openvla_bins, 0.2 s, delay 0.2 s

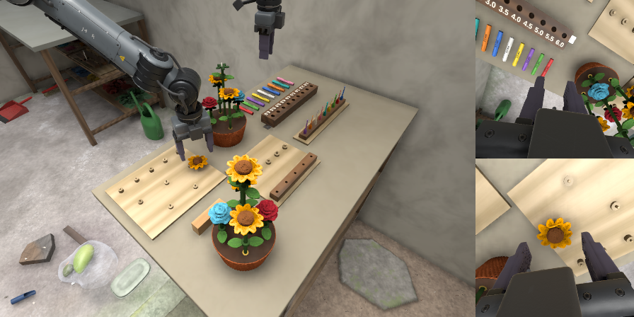R -122 -23 765, 1 71 71, -91 31 -29, 74. L 88 -332 818, 2 70 71, -39 66 -64, 30. Base. Camera 601, -2 -70 -71

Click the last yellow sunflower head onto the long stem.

128 129 129 128 128 128 201 128 128 128 128 128 128 82 128 128 128
